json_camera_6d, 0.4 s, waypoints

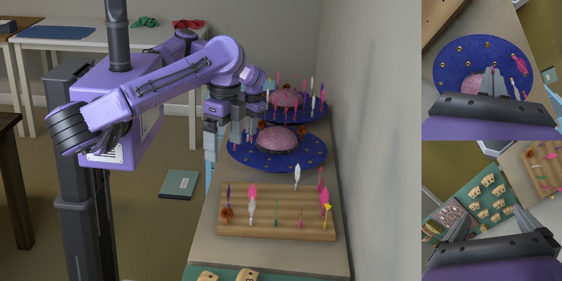R 29 14 1132, 0 89 45, 54 -38 75, 94. L 152 -36 1872, 0 90 44, -61 -35 71, 6. Base. Camera 965, 0 -89 -45
{"right": {"position": [0.029, 0.014, 1.132], "rotation": [-0.840, -0.248, 0.483, 0.543, -0.381, 0.749], "gripper": 0.094}, "left": {"position": [0.152, -0.036, 1.872], "rotation": [-0.791, 0.274, -0.547, -0.612, -0.351, 0.709], "gripper": 0.006}, "base": [0.000, 0.000, 0.000]}

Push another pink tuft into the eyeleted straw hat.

{"right": {"position": [0.030, 0.015, 1.132], "rotation": [-0.840, -0.248, 0.483, 0.543, -0.380, 0.749], "gripper": 0.094}, "left": {"position": [0.153, -0.034, 1.891], "rotation": [-0.792, 0.277, -0.544, -0.611, -0.359, 0.706], "gripper": 0.000}, "base": [0.000, 0.000, 0.000]}
